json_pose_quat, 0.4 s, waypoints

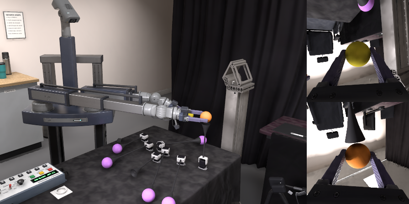R 501 830 302, 30 95 -3, -93 30 22, 58. L 218 794 213, 24 88 -40, -97 26 0, 58. Camera 1839 473 793, -96 6 -29, 5 100 1
{"right": {"position": [0.501, 0.830, 0.302], "rotation": [0.514, -0.358, 0.622, 0.470], "gripper": 0.058}, "left": {"position": [0.218, 0.794, 0.213], "rotation": [0.434, -0.509, 0.665, 0.331], "gripper": 0.058}}

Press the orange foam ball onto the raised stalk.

{"right": {"position": [0.501, 0.831, 0.294], "rotation": [0.509, -0.363, 0.631, 0.460], "gripper": 0.048}, "left": {"position": [0.218, 0.795, 0.213], "gripper": 0.048}}
